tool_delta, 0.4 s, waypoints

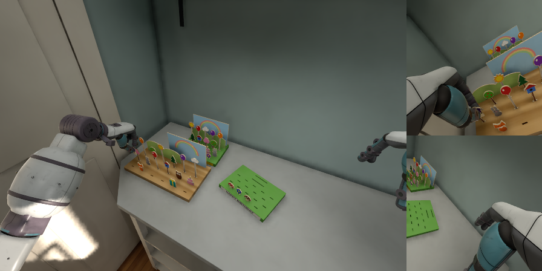R 444 361 304, 0 100 0, 13 0 99, 119, tips 21 -14 152, 30 130 154, 6 130 155. L -307 533 611, 6 98 16, -36 17 -92, 0, tips 21 -50 153, 25 -68 155, 9 -55 79. Base. Head 7 37. Camera 683, 0 61 79, 100 0 0

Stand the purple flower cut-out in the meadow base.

R500500500 L598497481498501506500t501489496i502511496m500500500 B500500500
